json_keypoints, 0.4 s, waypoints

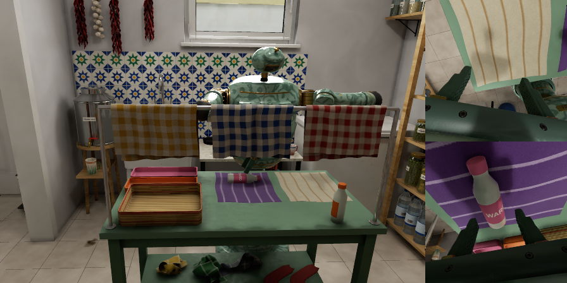R 399 -130 80, 0 -41 -91, 100 0 0, 61. L 390 202 184, 0 1 -100, -43 -90 -1, 80. Base. Camera 1637 -348 596, -95 5 -30, 5 100 2
{"right": {"points": [398.9, -79.9, 188.9, 358.2, -129.7, 79.7, 439.6, -129.5, 79.7]}, "left": {"points": [389.9, 201.1, 304.0, 368.5, 156.8, 183.7, 411.5, 247.1, 184.3]}, "base": [0.0, 0.0, 0.000]}

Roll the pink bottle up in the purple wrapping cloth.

{"right": {"points": [379.5, -112.0, 193.8, 343.2, -145.4, 78.7, 414.6, -145.5, 78.4]}, "left": {"points": [368.0, 132.1, 282.5, 340.7, 98.0, 162.4, 395.2, 167.0, 162.6]}}
